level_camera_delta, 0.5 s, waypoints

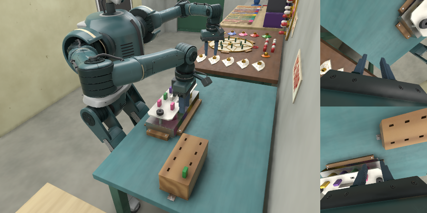R 67 466 672, 0 100 1, -44 1 -90, 36. L 249 433 1118, 0 100 1, -100 0 -4, 38. Base. Camera 627, -3 57 82, 100 5 0

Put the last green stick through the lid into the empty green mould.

R485506298499500500500 L500500500 B500500500
